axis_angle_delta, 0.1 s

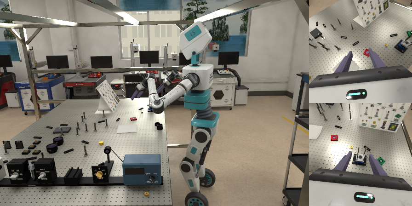R 482 -146 192, 66 28 -70, 40 -92 1, 69. L 524 216 234, 65 -17 -74, -25 -97 0, 65. Base. Camera -357 1825 741, 38 -88 -29, -92 -39 -2

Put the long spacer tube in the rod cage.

right position: 0.8 4.1 1.3; rotation: -0.12 0.34 0.93 4.7
left position: 0.0 0.0 0.0
base: 0.0 0.0 0.0
